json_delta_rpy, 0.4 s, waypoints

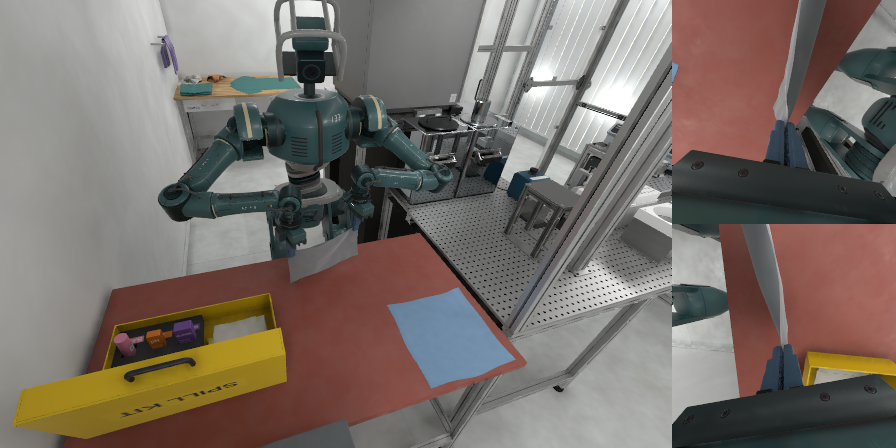R 339 -154 168, -8 -2 -100, 96 26 -8, 3. L 275 90 170, -8 -2 -100, -96 -26 8, 3. Base. Camera 1076 -289 843, -75 29 -60, 33 94 4

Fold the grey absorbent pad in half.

{"right": {"position": {"x": 0.1, "y": -37.6, "z": -0.1}, "rotation": {"roll": -0.4, "pitch": 1.2, "yaw": 2.4}, "grip": 0.04}, "left": {"position": {"x": -10.6, "y": -37.3, "z": -0.2}, "rotation": {"roll": -0.4, "pitch": 1.0, "yaw": 2.8}, "grip": 0.04}, "base": {"forward": 0.0, "left": -0.1, "turn_left": 0.0}}
